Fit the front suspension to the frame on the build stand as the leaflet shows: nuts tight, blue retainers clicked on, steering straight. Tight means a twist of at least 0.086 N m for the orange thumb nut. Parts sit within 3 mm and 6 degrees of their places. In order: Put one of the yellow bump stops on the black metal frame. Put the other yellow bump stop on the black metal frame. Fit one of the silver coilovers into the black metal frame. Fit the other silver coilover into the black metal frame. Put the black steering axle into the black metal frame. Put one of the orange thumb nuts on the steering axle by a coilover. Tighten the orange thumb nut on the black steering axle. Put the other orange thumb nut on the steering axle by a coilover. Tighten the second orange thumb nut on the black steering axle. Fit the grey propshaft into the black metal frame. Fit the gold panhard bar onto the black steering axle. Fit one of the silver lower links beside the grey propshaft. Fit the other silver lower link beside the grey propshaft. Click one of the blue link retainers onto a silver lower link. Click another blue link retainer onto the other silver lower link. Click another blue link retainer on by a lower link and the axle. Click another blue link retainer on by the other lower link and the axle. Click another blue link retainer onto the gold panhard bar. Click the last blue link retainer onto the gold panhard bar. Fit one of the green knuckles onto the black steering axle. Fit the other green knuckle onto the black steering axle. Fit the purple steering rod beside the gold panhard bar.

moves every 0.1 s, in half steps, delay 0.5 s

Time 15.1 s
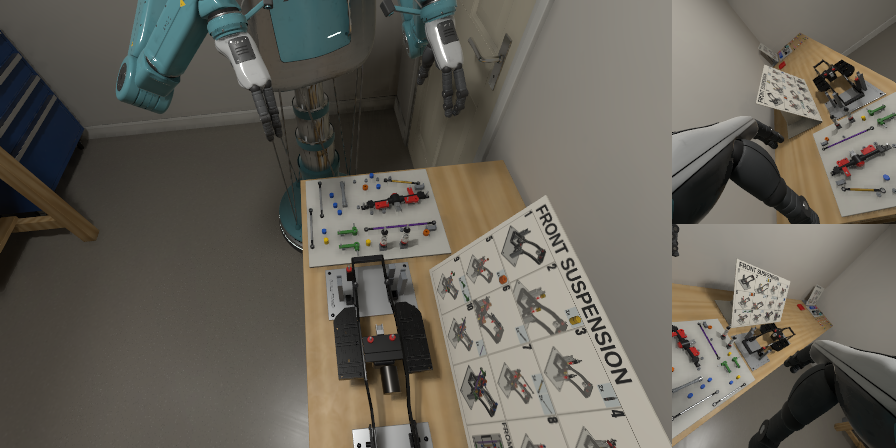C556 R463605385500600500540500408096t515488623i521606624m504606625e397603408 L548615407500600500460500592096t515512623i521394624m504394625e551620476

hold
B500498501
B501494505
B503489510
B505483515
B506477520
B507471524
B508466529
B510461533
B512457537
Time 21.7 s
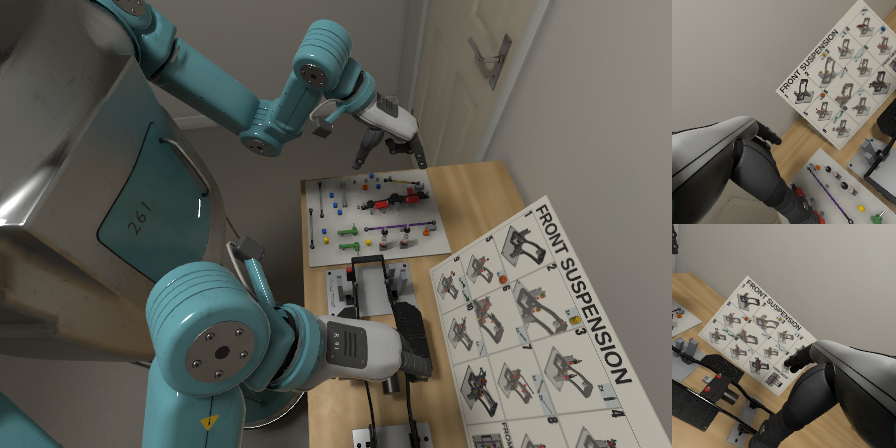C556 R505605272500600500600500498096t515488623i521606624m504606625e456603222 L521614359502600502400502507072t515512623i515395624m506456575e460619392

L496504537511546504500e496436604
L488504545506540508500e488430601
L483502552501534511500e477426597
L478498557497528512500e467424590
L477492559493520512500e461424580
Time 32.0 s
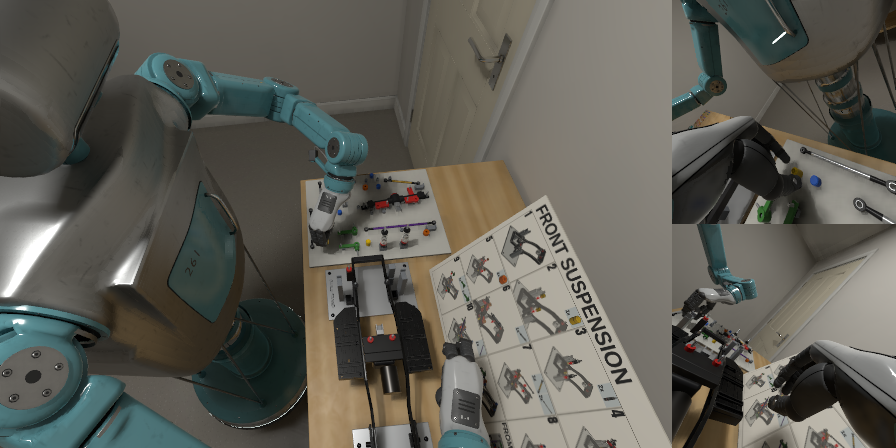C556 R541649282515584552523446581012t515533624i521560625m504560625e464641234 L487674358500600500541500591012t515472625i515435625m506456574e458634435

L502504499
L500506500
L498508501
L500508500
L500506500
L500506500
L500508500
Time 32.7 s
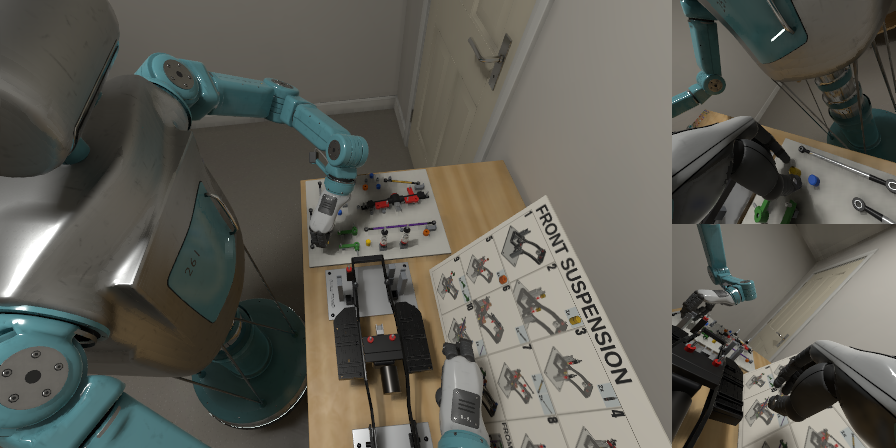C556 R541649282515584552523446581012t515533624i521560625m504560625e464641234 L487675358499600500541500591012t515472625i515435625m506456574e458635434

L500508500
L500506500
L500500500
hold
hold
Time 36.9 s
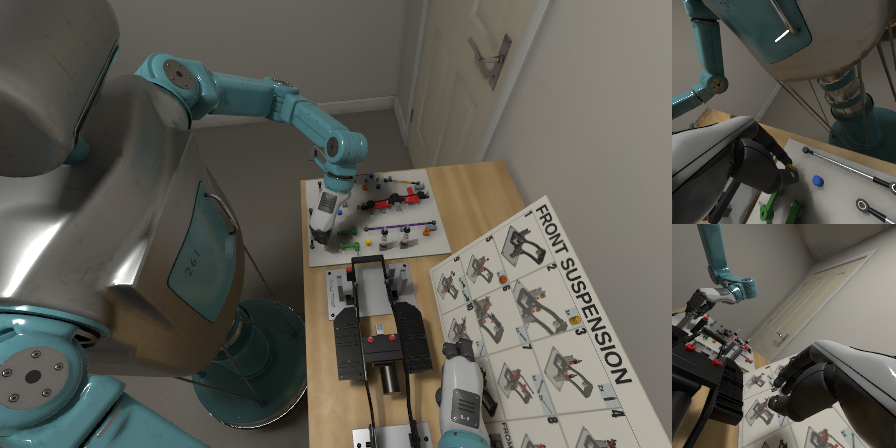C556 R541649282515584553523446581012t515533624i521560625m504560625e464641234 L488672357501600500538500592000t515464625i516442626m507456568e458634435

L539472462500462500500m500499498
L539474462499462498500
L539476462497462499500
L539478462497462499500
L539480462499462498500
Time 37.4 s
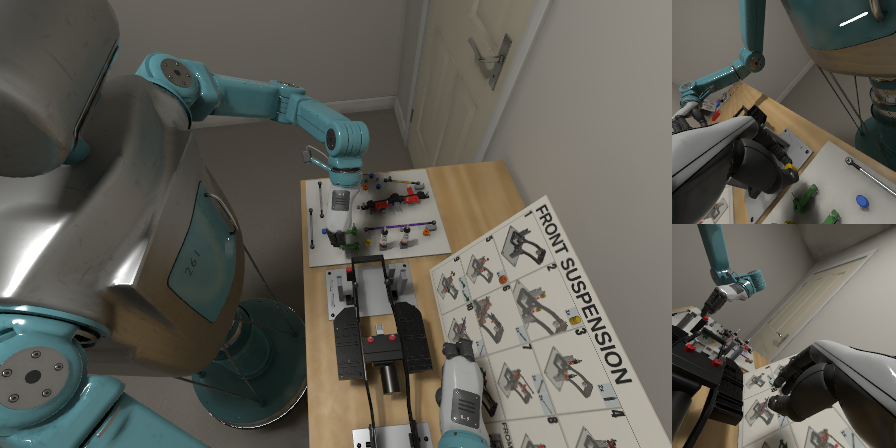C556 R541649282515584552523446581012t515533624i521560625m504560625e464641234 L496662349500600499505501600000t515464624i516442626m507456564e463633431

L539484462499462498500
L538486464499462498500
L537488465499462498500
L535492466499462498500
L533500467499462498500
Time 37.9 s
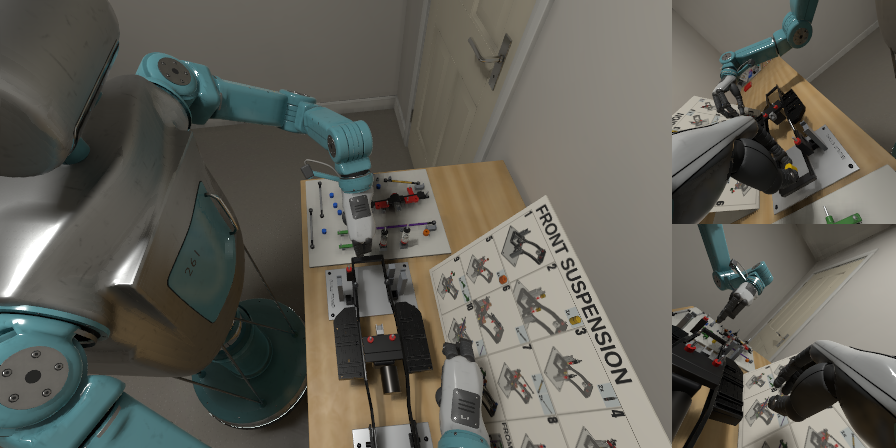C556 R541649282515584552523446581012t515533624i521560625m504560625e464641234 L507656339500600498471502596000t515464624i516442626m507455563e470634423

L528510471499466498500
L523520478499470498500
L512526488499482498500
L503526496
L500516500
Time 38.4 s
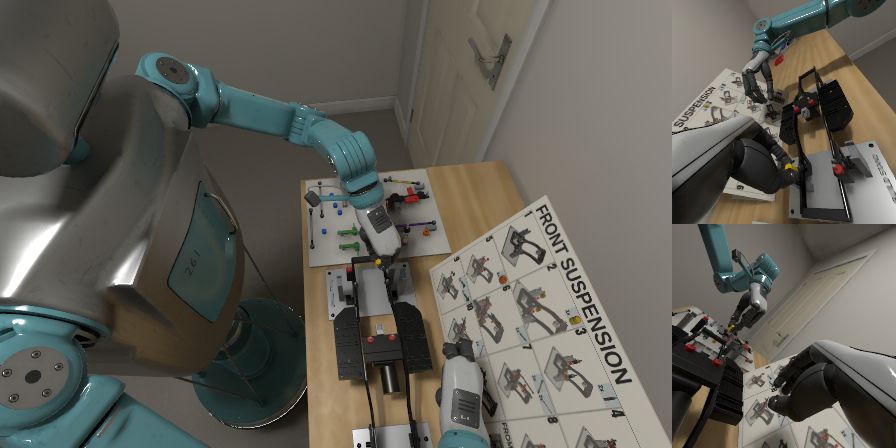C556 R541649282515584552523446581012t515533624i521560625m504560625e464641234 L517653329502600498440503580000t515463624i516442626m507455563e476635411

hold
hold
hold
hold
hold
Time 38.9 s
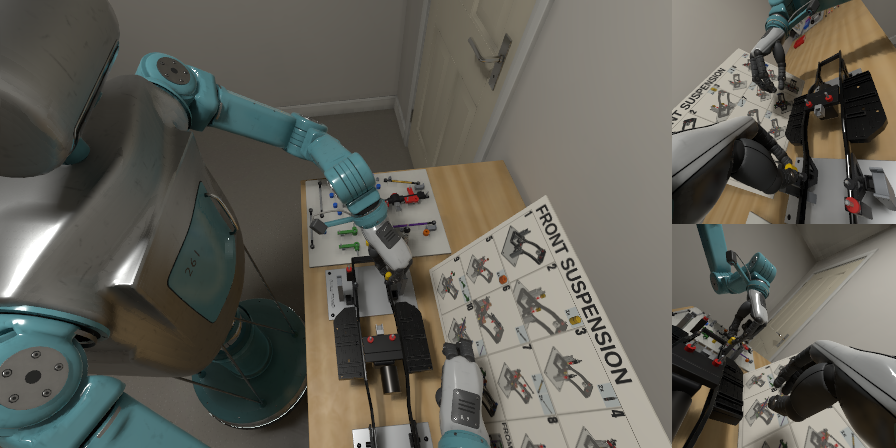C556 R541649282515584552523446581012t515533624i521560625m504560625e464641234 L520658325503600498427504568000t515463624i516442626m507455563e476638405

hold
L500504500
L500508500
L500510500
L500512500
L498512501
L499510503
L501510502
L500510500
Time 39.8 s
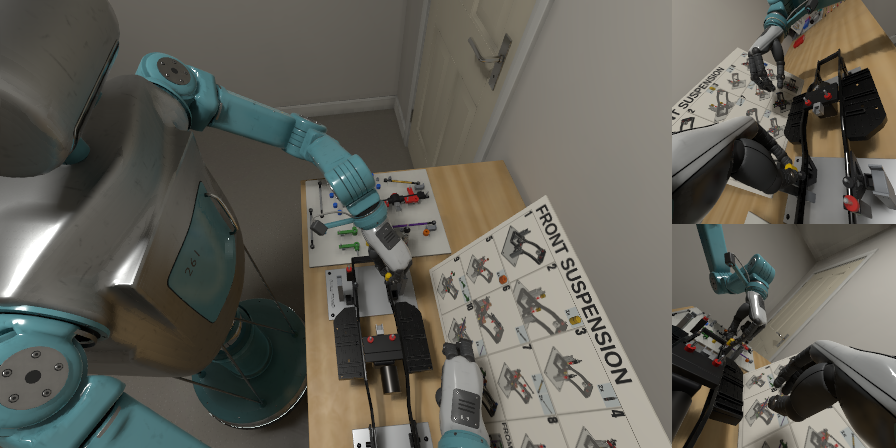C556 R541649282515584553523446581012t515533624i521560625m504560625e464641234 L521659325503600498427504568000t515463624i516442626m507455563e475639405

L500510500t502492498
L500508500
L500506500
hold
hold
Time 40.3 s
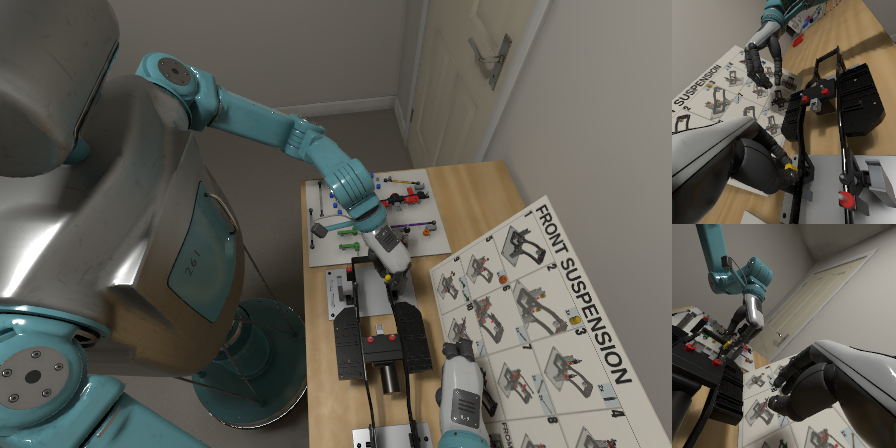C556 R541649282515584553523446581012t515533624i521560625m504560625e464641234 L521662326503600498427504568000t515463624i516442626m507455563e474640406

R497500495499504498500 Lt501496499i501504499
R492498488498506496500 Lt500500499i500501500
R489496485499508494500 Lt500501500i500499500
R491496485498508492500 L500500500t500502500i500498500
R490496483497510493500 L500492500t500502500i499498499
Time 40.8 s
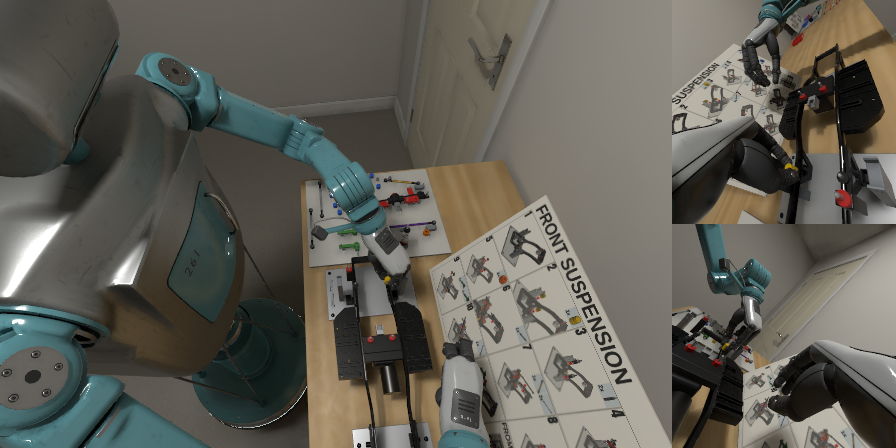C556 R541649282515584552523446581012t515533624i521560625m504560625e464641234 L521663325503600498427504568000t516464625i516442626m507455563e473640406

R489496481497510493500 L501480502t500503500i499497500
R487496482498510492500 L499468507500508500500t500503500i499496500
R487496482498510492500 L496464515500520500500t500503500i500498500m500501505
R488496484497510495500 L492470526500530500500m500501504
R489498485497508495500 L492478535501536502500m500501508
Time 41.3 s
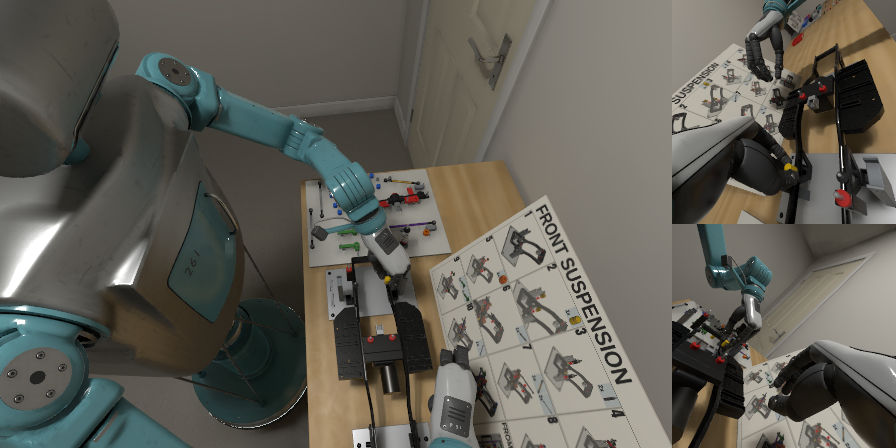C556 R539649279522584550526446580012t515533624i521560625m504560625e460644232 L520663326503600498427504568003t515466625i516440626m507455563e473641406

R489498485497508495500 L490486540501538502500m500500505
R491498486499506494500 L491492542501538502500
R494498492500504496500 L489496543501538502500m499500502
L489500543501538502500m499500502
L487504544501538502500
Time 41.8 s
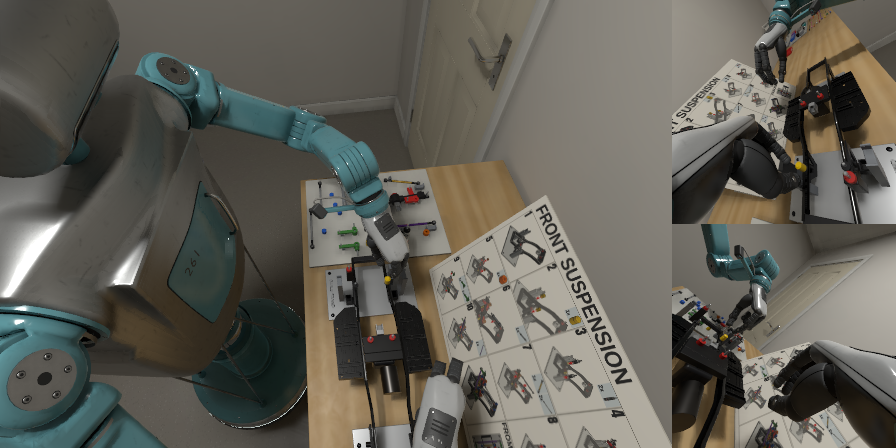C556 R536648274531583545530446579012t515533624i521560625m504560625e452646228 L519656330503600498439504579008t515469624i515437625m507456566e475637409

L487506544503538501500m500500502
L489510543503538501500m500500502
L489512543501538502500
L488516541501538502500
L489522538502538499500
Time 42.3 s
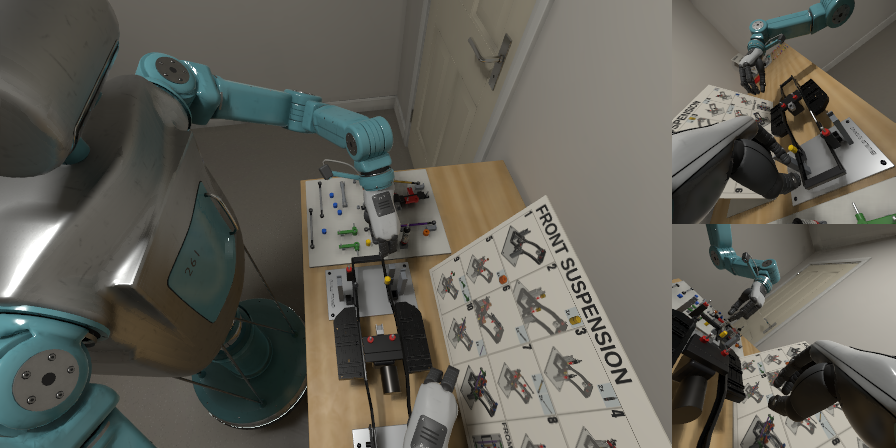C556 R535647272536582543531445578012t515533624i521560625m504560625e448648226 L517654341501600498470502595008t515469624i516437625m506456572e474632420

L491530533502534499500
L494538525503530501500
L495536513501518502500
L497528504500506500500
L500516500
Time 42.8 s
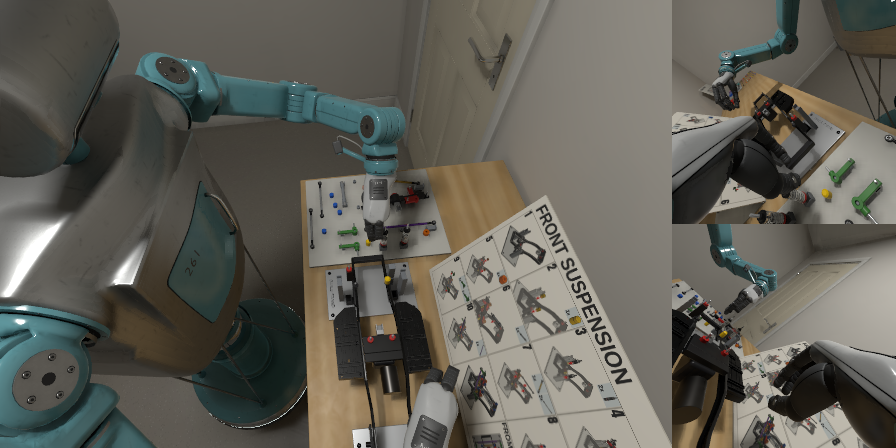C556 R535647272536582544531445578012t515533624i521560625m504560625e448648226 L513657352500600499504501600008t515469624i516437625m506456574e471629426

L500506500
hold
L500500500
hold
hold
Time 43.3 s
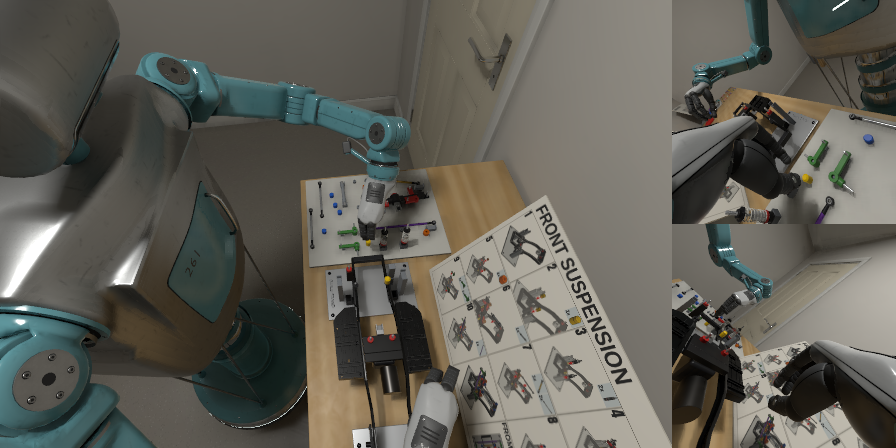C556 R535647272536582544531445578012t515533624i521560625m504560625e448648226 L512666356500600500521501598008t515469624i516437625m506456574e470631426

hold
L500520500t500502500i500498500
L500540500
L500546500t500502500
L500540500
L499530498
L499520498
L500510500
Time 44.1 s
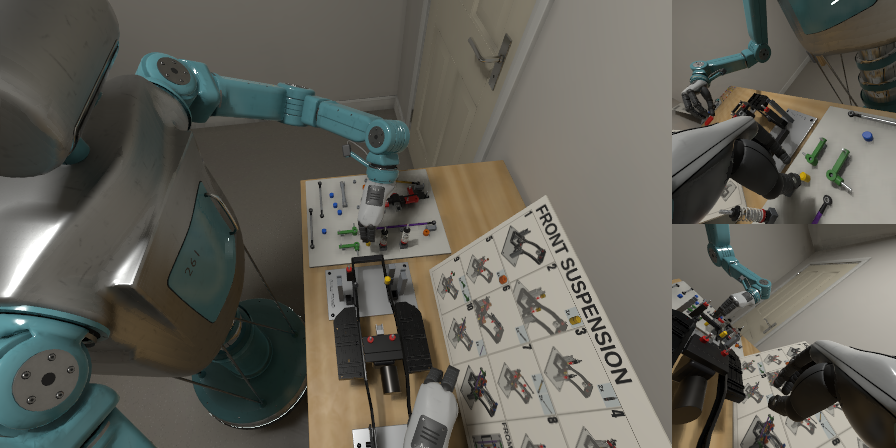C556 R535647272536582544531445578012t515533624i521560625m504560625e448648226 L512669356500600500521500598009t515470624i516436625m506456574e469632426

hold
hold
hold
Lt500494500i500505500
hold
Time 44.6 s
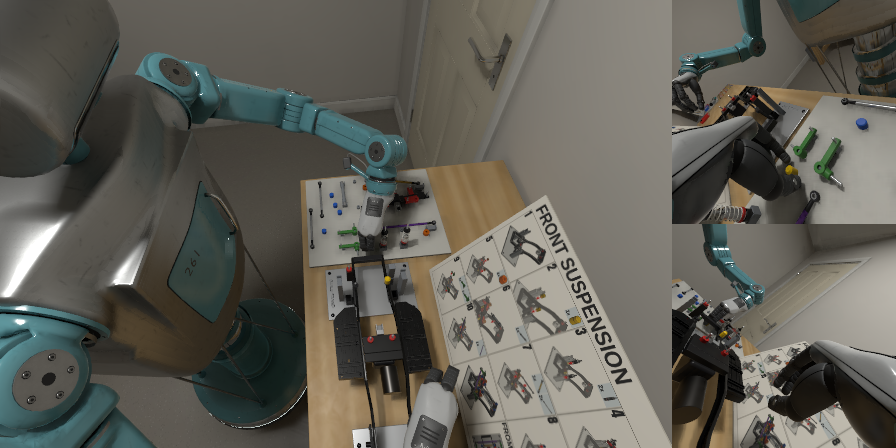C556 R535647272536582544531445578012t515533624i521560625m504560625e448648226 L512677356500600500521500598011t515472624i516435625m506456574e467635425

Li500505500
Lt500495500i500506500
Lt500496500i500505500
Lt500498500
Lt501496498i501504498
Lt501492497i502508497m500500497
hold
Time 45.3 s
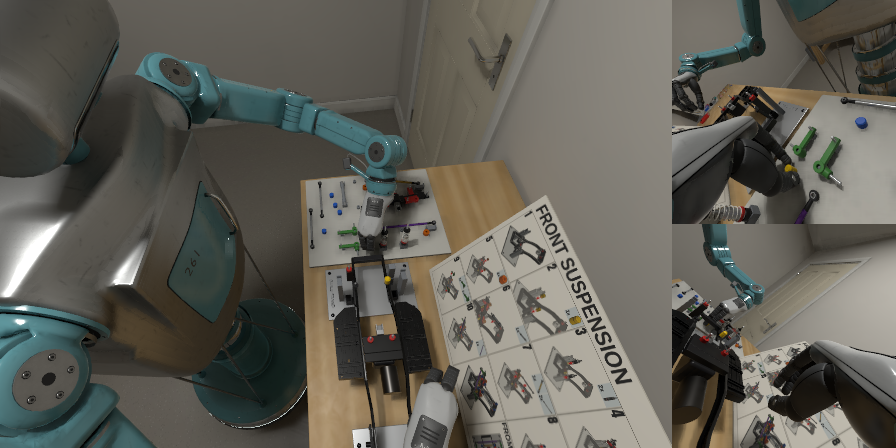C556 R535647272536582544531445578012t515533624i521560625m504560625e448648226 L512677356500600500521500598004t515466624i516440626m506456574e467635425

Lt500491498m500500497
Lt500492498m500500497
L500496500t500495498i500506498m500500497
L499480498t501497499i500504499m500500497
L500462496502502499500m500500497
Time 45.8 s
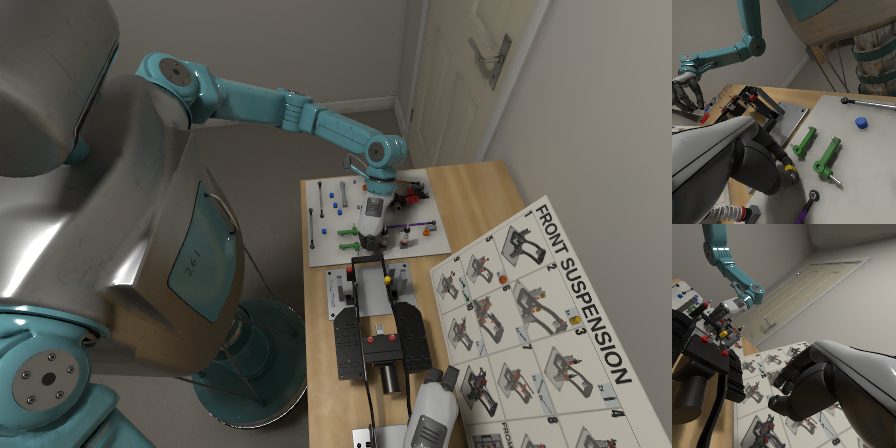C556 R535647272536582544531445578012t515533624i521560625m504560625e448648226 L512677356500600500521500598001t515465624i516442625m506456574e467635425

L498444486500504500500t501496499
L493432470498508501500m500500499
L487426449498512501500
L483428431498516501500
L480438416498518501500
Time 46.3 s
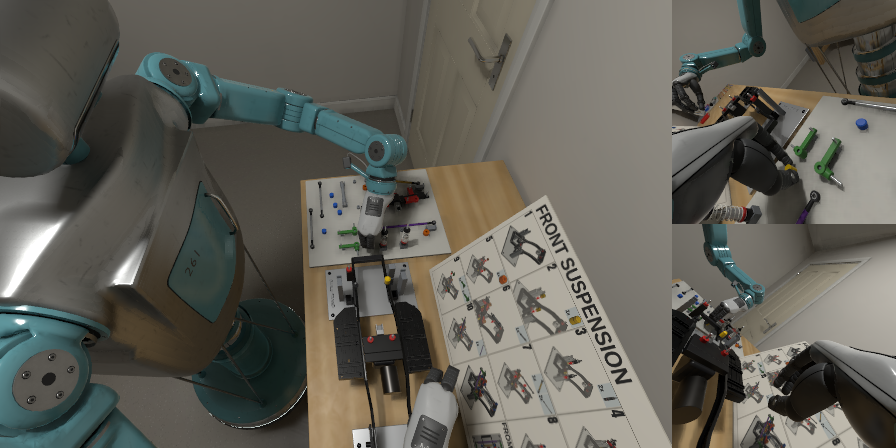C556 R535647272536582544531445578012t515533624i521560625m504560625e448648226 L512675356500600500521500598001t515465624i516442626m506456569e468634425

L479450413497518504500
L479472413497518504500
L480492419496518502500
L486518442497514499500
L492538468498508501500
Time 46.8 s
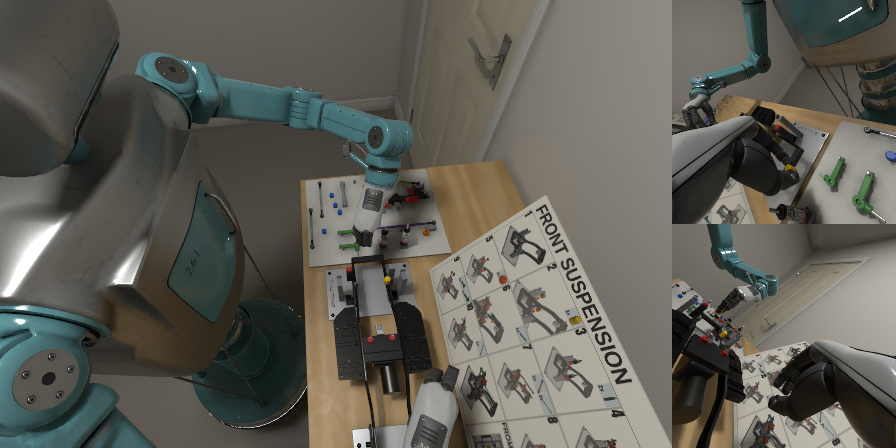C556 R535647272536582543531445578012t515533624i521560625m504560625e448648226 L510658346500600499530501596001t515465624i516442626m506456567e475630419

L497540488
L498530496
L500516500499500498500
hold
hold
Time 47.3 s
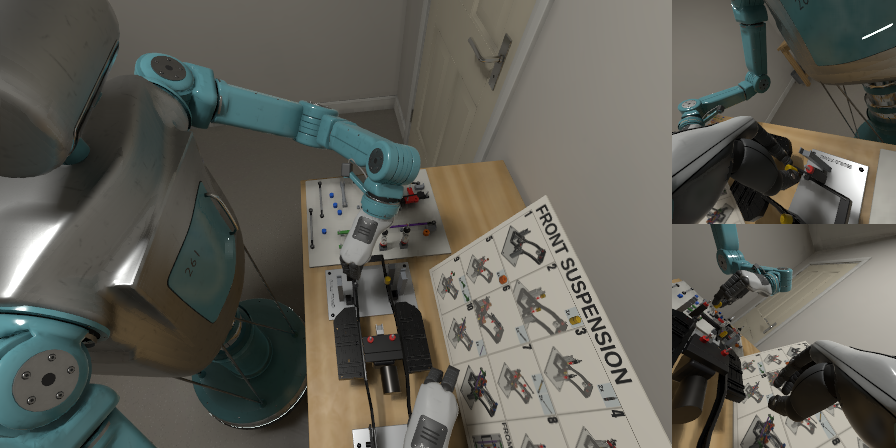C556 R535647271536582543531445578012t515533624i521560625m504560625e448648226 L504653325498600497544503590001t515465624i516442626m506456567e483629403

hold
L500500500
hold
hold
L500502500
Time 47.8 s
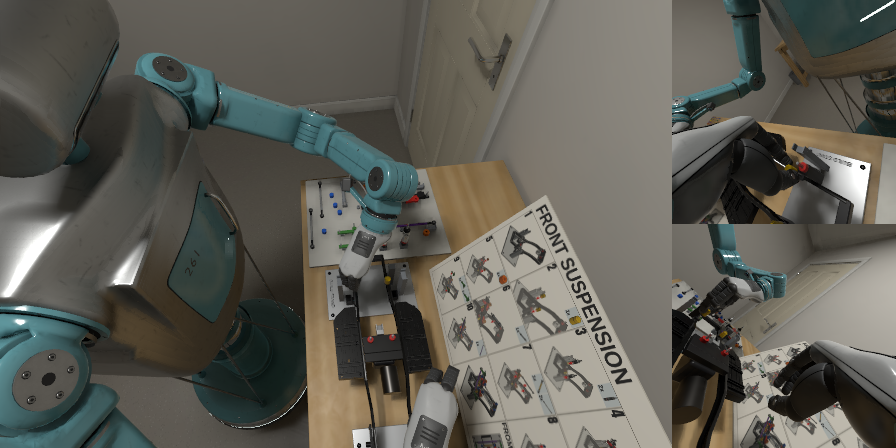C556 R535647272536582544531445578012t515533624i521560625m504560625e448648226 L504659324498600497545504589001t515465624i516442626m506456567e482632402

L500506500
L501510502
L501510502
L500510500
L500510500
L500510500
L500510500
L500508500
hold
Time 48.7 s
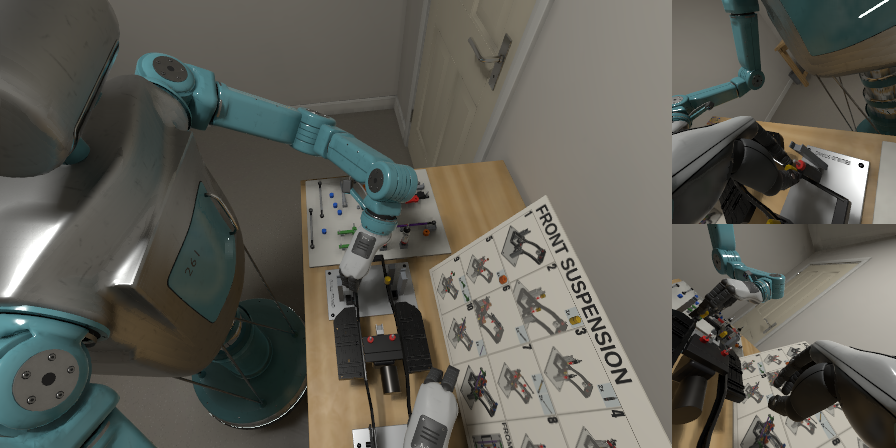C556 R535647272536582544531445578012t515533624i521560625m504560625e448648226 L504661324498600497545504589001t515465624i516442626m506456567e481632402

hold
hold
Lt500497499i500502499
Lt500501500i500501500
Li500499500
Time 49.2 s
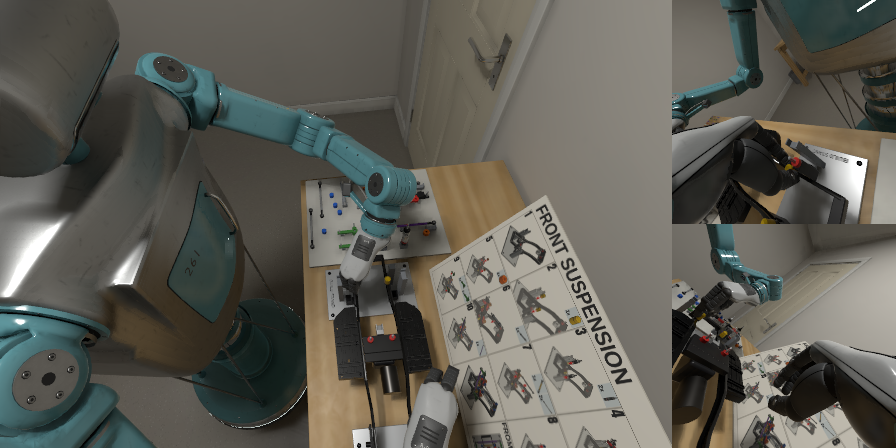C556 R535647272536582544531445578012t515533624i521560625m504560625e448648226 L504663324498600497545504589001t516465624i516442626m506456567e481633402

Lt500502500i500498500
Lt500502500i500497500
Lt500503500i500497500
Li499496500m500500501
Lt500501500m500500502
Lm500499503
Lm500499503
Lm500500502
Li500501500m500500502
L500496500m500500502
L500486500m500500502
